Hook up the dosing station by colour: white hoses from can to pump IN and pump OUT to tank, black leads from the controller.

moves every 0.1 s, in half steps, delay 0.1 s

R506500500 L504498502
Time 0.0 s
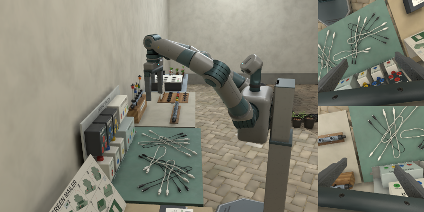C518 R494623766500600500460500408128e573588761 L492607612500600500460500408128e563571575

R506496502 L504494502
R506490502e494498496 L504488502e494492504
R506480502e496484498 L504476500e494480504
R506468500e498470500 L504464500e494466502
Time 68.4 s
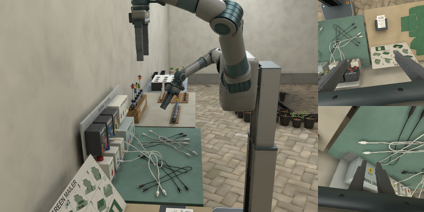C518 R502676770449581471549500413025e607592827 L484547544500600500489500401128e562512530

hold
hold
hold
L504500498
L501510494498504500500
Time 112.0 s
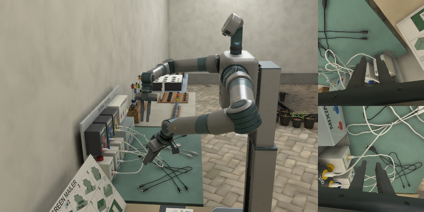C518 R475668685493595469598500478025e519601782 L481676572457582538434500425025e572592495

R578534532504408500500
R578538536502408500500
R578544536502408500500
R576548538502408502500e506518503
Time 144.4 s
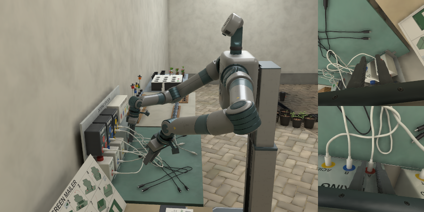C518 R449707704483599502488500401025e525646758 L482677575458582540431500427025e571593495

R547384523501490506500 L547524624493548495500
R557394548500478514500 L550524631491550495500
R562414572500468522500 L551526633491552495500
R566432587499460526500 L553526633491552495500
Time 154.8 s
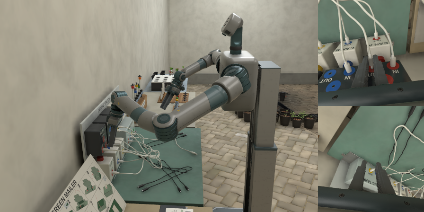C518 R502676770450582472549500413025e608594827 L432673613477597503488500401013e505622549

L464498502501500508500
L456498503
L454498503501500510500
L456498503
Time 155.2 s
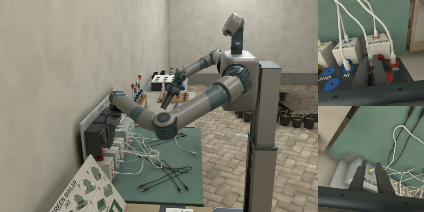C518 R503676770449581472549500413025e607594827 L430672613477597503488500401013e504622551

L466498502
L482498498501498506500
L496498496500498504500
L504498496500500502500
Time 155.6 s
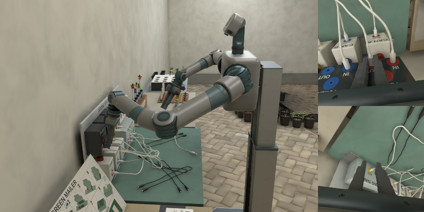C518 R503676770449581472549500413025e607595826 L429673613477597503488500401013e503622552

L508498497
L508498497
hold
hold
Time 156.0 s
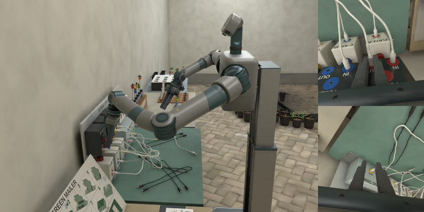C518 R501676770450582472549500413025e607594827 L429673613477597503488500401013e503622551

hold
hold
hold
L504498498500500500500
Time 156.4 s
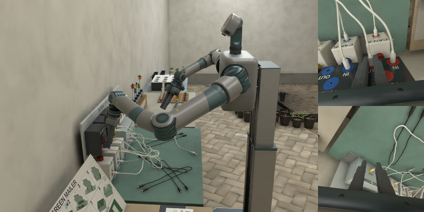C518 R502676770450582472549500413025e608594827 L429673613476597503488500401013e504622550

hold
hold
hold
L506498497500500500512
hold
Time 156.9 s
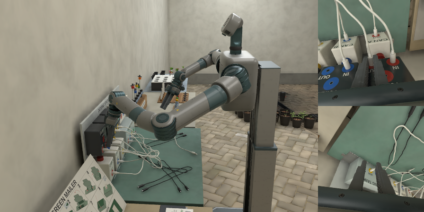C518 R502676770450582472549500413025e608594827 L429673613476597503488500401013e504622550

hold
hold
R507502487500494500500 L508490495
R520510460502478498500 L525470489500504502500
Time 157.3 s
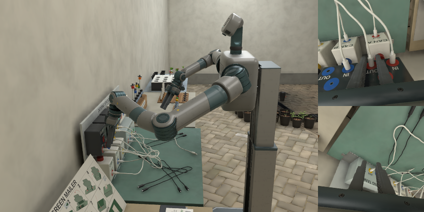C518 R502676770450582472549500413025e608594827 L430673613476597503488500401025e504622550

R537520428505462493500 L544452477503512508500
R551528398507448491500 L562450461504524516500
R560534383509438491500 L573458446506536521500
R565538374509434491500 L576470440507542523500
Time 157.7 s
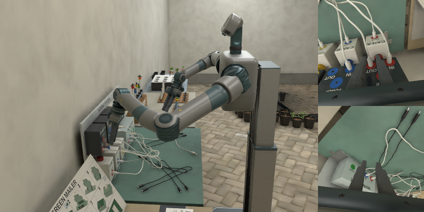C518 R506679761458584465563500423025e605598826 L435667610472596505482500402025e508621543

R567540374511432491500 L578480437509544523500
R567540374511432493500 L580490437511542523500
R565540378513432495500 L582498435510540521500
R565538378513432495500 L587508432512536519500
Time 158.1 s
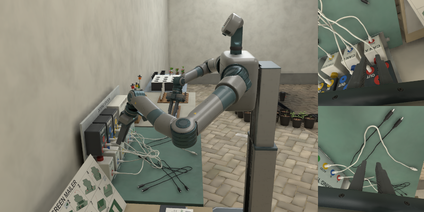C518 R517686740477588458588500452025e596613823 L448663600462591517459500409025e525619523

R566538380514432497500 L591516428512532517500
R566538382514432497500 L595528425509528513500
R566540384514432499500 L594536423507522511500
R564538385514432500500 L594544423507518507500
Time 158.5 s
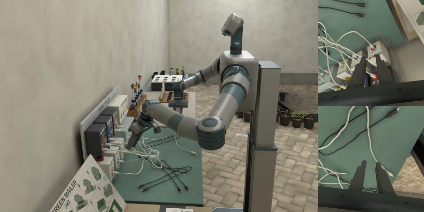C518 R528693719496591459600500490025e582630815 L462665588457585530442500418025e549611505

R562540385514432502500 L589546428507514505500
R560538387514432502500 L580544437504510504500
R560538387515432504500 L561534451502506504500
R560538387513432507500 L539520470502504502500
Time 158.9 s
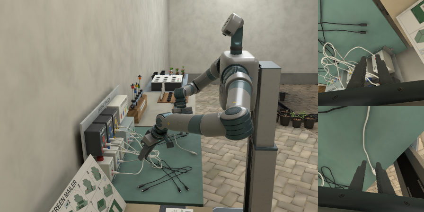C518 R538700700510594468596500529025e564646799 L477673576457582537435500424025e568597496

R555540396511436507500
R545544415509446505500
R534542438506462503500
R520528466502478504500
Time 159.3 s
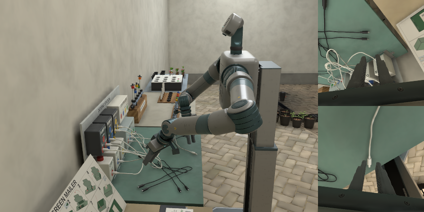C518 R547707682516597480578500562025e549658778 L481676571457581539434500425025e573592495

hold
hold
hold
R502500502
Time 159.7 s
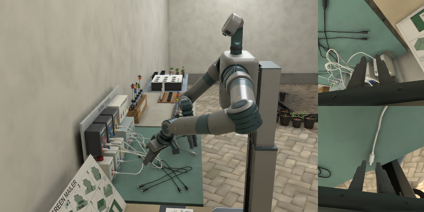C518 R549711677517597483572500570025e547661772 L481676572457581539434500425025e573592495

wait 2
R502498504 L502498504
R503500506 L503498506
R503500506 L503498508
hold
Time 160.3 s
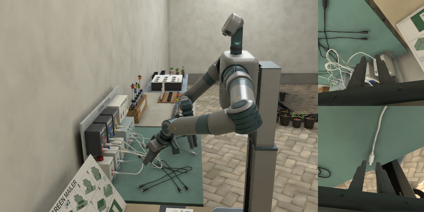C518 R549711678517597483572500569025e547661772 L481676572457581539434500425025e573592495

hold
R502498502
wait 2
R500520502
R500540502
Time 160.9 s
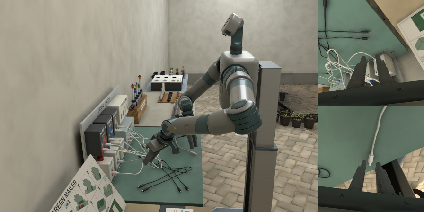C518 R549711678517597483572500569025e548660773 L481676572457581539434500425025e572593495

R500552500
R500550500
R500540500
R502528502
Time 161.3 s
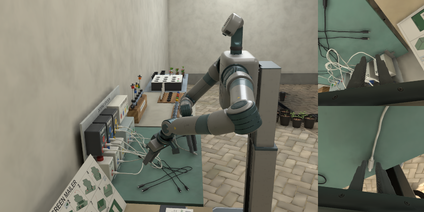C518 R549719678517597483572500569025e550662773 L481676572457581539434500425025e572593495

R502516502
R502506502
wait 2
R502502502500500500475
hold
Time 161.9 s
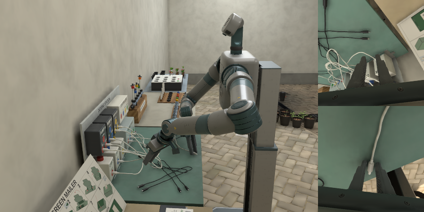C518 R549722678517597483572500569025e552663773 L481676572457581539434500425025e572593495

hold
hold
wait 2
R498470500500504498500
R488438497500510498500
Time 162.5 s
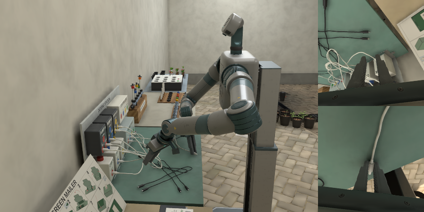C518 R549722678517597483572500569013e552663773 L481676572457581539434500425025e572593495

R458412484502528498500
R431408475504548498500
R404416464504566496500
R389428460503576494500
